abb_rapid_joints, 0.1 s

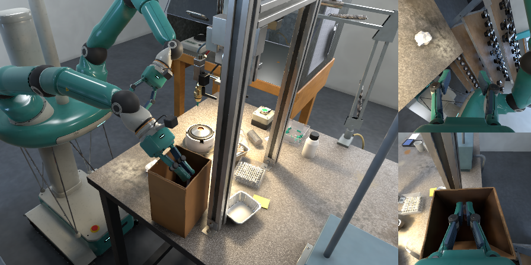R joints -9 66 31 -29 33 11, 848 -123 175, 80 7 -59, 9 -100 0, 7. L joints -3 30 97 42 58 127, 511 26 179, 1 -82 -57, -53 -49 69, 60. Torso joints 563. Camera 1186 -551 714, -46 65 -60, 80 60 4
T_ROB_R: MoveAbsJ [-9.4,66.3,30.6,-28.8,33.2,10.8], vmax, fine, tool0;
T_ROB_R: g_MoveTo 6.7;
T_ROB_L: MoveAbsJ [-3.3,30.0,96.8,42.4,58.2,127.2], vmax, fine, tool0;
T_ROB_L: g_MoveTo 59.9;
Set_torso [562.9];

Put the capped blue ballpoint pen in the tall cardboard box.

T_ROB_R: MoveAbsJ [-9.4,66.3,30.5,-28.7,33.4,10.7], vmax, fine, tool0;
T_ROB_R: g_MoveTo 23.9;
